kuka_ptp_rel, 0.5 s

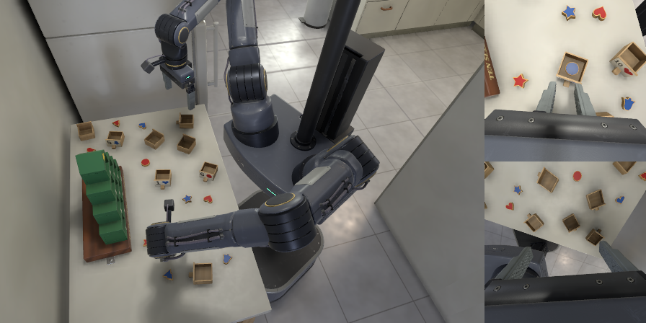R joints -43 -29 -41 129 -39 79 16, 236 -325 295, 0 0 -100, 0 -100 0, 110. L joints -1 69 24 74 -24 60 -102, 482 -30 81, -31 -30 -90, -70 72 0, 30. Torso joints 587. Base. Camera 661 361 1012, -45 -41 -80, -73 67 7

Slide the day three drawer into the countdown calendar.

R: PTP_REL {A1 0.03, A2 -0.06, A3 0.05, A4 0.03, A5 -0.01, A6 0.03, A7 0.02}
L: PTP_REL {A1 0.15, A2 6.77, A3 1.71, A4 -10.02, A5 -1.32, A6 10.69, A7 -13.10}
